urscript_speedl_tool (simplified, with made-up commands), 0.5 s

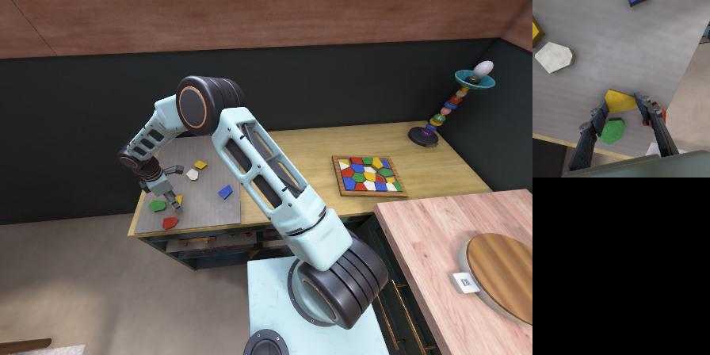R -372 677 368, 0 100 0, 62 0 -79, 59. Base. Head -6 54. Camera 1541, 0 81 58, 100 0 0

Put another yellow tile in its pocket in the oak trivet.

speedl(in_tool([0.089, 0.034, -0.061, 0.01, 0.00, 0.26]), a=5)
rq_move(162)
set_base([0.000, 0.000, 0.000])
set_head([0.00, 0.00])
